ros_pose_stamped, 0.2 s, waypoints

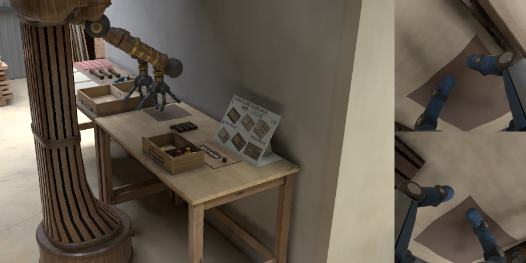R 560 2 970, -1 -1 -100, 0 100 -1, 33, tips 0 -27 179, 146 0 158, 0 26 179, -145 0 159. L 585 265 943, -1 0 -100, -1 100 0, 31, tips 0 26 179, 146 0 157, 0 -25 178, -146 0 157. Base. Camera -839 -2602 2045, 50 77 -39, 84 -54 1
right_pose: {position: {x: 0.5596, y: 0.0023, z: 0.9704}, orientation: {x: -0.003, y: -1.000, z: 0.003, w: 0.004}}
right_gripper: {position: 0.0335}
right_thumb: {thumb_x: 0.0000, thumb_y: -0.0267, thumb_z: 0.1791}
right_index: {index_x: 0.1456, index_y: 0.0000, index_z: 0.1576}
right_middle: {middle_x: 0.0001, middle_y: 0.0264, middle_z: 0.1787}
right_ring: {ring_x: -0.1446, ring_y: -0.0003, ring_z: 0.1589}
left_pose: {position: {x: 0.5850, y: 0.2655, z: 0.9431}, orientation: {x: 0.003, y: -1.000, z: -0.002, w: 0.003}}
left_gripper: {position: 0.0313}
left_thumb: {thumb_x: 0.0000, thumb_y: 0.0257, thumb_z: 0.1788}
left_index: {index_x: 0.1464, index_y: -0.0001, index_z: 0.1571}
left_middle: {middle_x: 0.0002, middle_y: -0.0251, middle_z: 0.1785}
left_ring: {ring_x: -0.1461, ring_y: 0.0000, ring_z: 0.1574}
base: {forward: 0.0000, left: 0.0000, turn_left: 0.000}

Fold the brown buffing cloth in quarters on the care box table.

right_pose: {position: {x: 0.5744, y: 0.0408, z: 0.9552}, orientation: {x: -0.002, y: -1.000, z: 0.000, w: 0.000}}
right_gripper: {position: 0.0334}
right_thumb: {thumb_x: 0.0000, thumb_y: -0.0260, thumb_z: 0.1792}
right_index: {index_x: 0.1456, index_y: 0.0000, index_z: 0.1575}
right_middle: {middle_x: 0.0001, middle_y: 0.0258, middle_z: 0.1787}
right_ring: {ring_x: -0.1456, ring_y: -0.0003, ring_z: 0.1582}
left_pose: {position: {x: 0.5933, y: 0.2671, z: 0.9265}, orientation: {x: 0.004, y: -1.000, z: -0.002, w: 0.002}}
left_gripper: {position: 0.0314}
left_thumb: {thumb_x: 0.0000, thumb_y: 0.0261, thumb_z: 0.1783}
left_index: {index_x: 0.1463, index_y: -0.0001, index_z: 0.1572}
left_middle: {middle_x: 0.0002, middle_y: -0.0255, middle_z: 0.1786}
left_ring: {ring_x: -0.1463, ring_y: 0.0000, ring_z: 0.1578}
base: {forward: 0.0001, left: 0.0000, turn_left: 0.000}
